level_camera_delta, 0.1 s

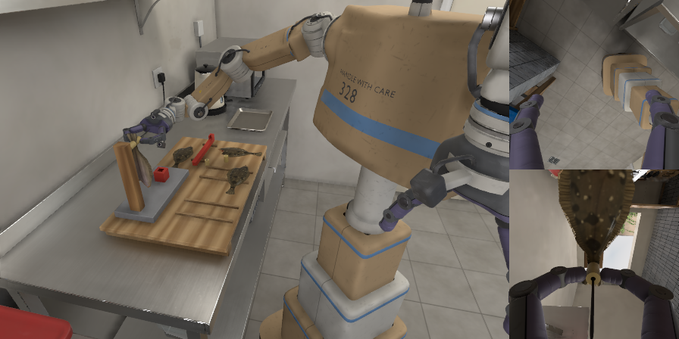R -312 384 726, -22 0 -97, 97 0 -22, 15, tips 0 -17 130, 0 14 131. L 202 263 222, 0 100 0, -45 0 89, 126, tips 0 75 146, 0 -74 147. Base. Camera 1531, 0 54 84, 100 -1 0

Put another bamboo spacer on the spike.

R500500500500500500511t500496500i500506500 L500500500 B500500500
